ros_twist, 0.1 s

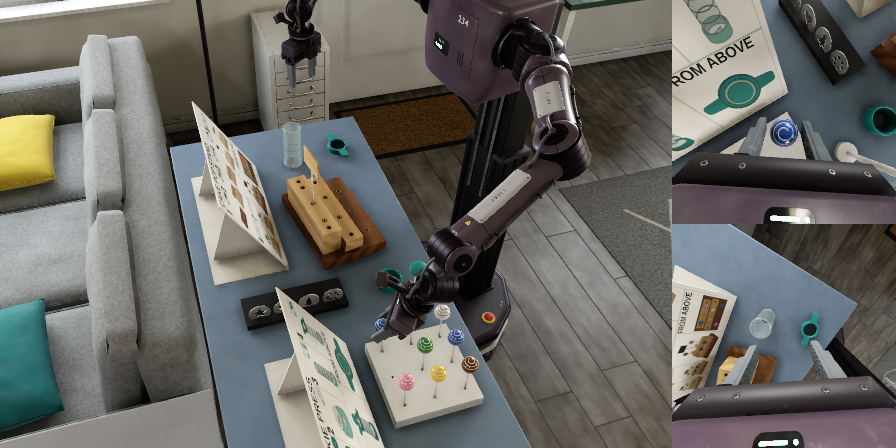R 407 -287 273, 0 0 -100, -93 -36 0, 70. L 592 446 116, 32 -35 -88, -74 -67 -1, 46. Base. Camera 1083 1094 1257, -35 -61 -71, -87 49 2

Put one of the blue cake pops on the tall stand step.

right_twist: {linear: {x: 0.000, y: 0.000, z: 0.000}, angular: {x: 0.00, y: 0.00, z: 0.00}}
right_gripper: {position: 0.070}
left_twist: {linear: {x: 0.000, y: 0.000, z: 0.000}, angular: {x: 0.00, y: 0.00, z: 0.00}}
left_gripper: {position: 0.043}
cmd_vel: {linear: {x: 0.000, y: 0.000}, angular: {z: 0.00}}
